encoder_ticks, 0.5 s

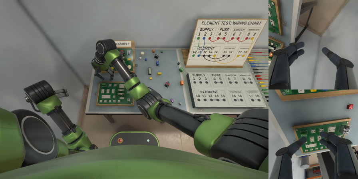R joints -38 33 76 30 -93 138, 494 176 53, -16 -13 -98, -1 -99 13, 35, tips 0 -26 145, 12 26 146, -12 25 147. L joints 34 -13 141 -25 -100 -105, 355 420 89, 42 -3 -91, -33 93 -18, 48, tips 0 33 145, 12 -32 147, -12 -32 147. Torso joints 558. Base. Head 0 65. Camera 94 2 741, 42 0 -91, 0 -100 0
1611,2421,2918,2386,993,3623,35,0,-26,145,12,26,146,-12,25,147,2437,1898,3652,1764,913,852,48,0,33,145,12,-32,147,-12,-32,147,558,0,0,2048,2047,2788

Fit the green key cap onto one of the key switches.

1691,2299,3145,2222,806,2915,34,0,-26,145,12,25,147,-12,25,147,2437,1899,3651,1764,913,852,48,0,33,145,12,-32,147,-12,-32,147,558,0,0,2048,2047,2788
